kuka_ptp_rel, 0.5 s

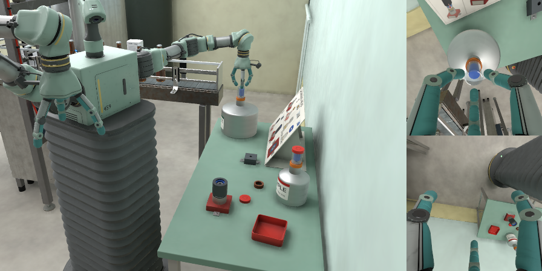R joints -2 133 17 105 -81 110 77, 344 -391 1282, 0 0 -100, 0 100 0, 142, tips 0 -82 147, 71 41 147, -71 41 147. L joints 97 97 -88 61 -135 119 -136, 239 769 1036, 1 0 -100, 50 -87 1, 42, tips 0 29 147, 25 -14 147, -26 -15 147. Torso joints 419. Base. Camera 1044 -887 1680, -47 75 -46, 84 54 1

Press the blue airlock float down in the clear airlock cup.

L: PTP_REL {A1 -0.95, A2 -1.42, A3 2.84, A4 -6.05, A5 -2.63, A6 1.87, A7 -5.86}
L: GRIP(42.5)
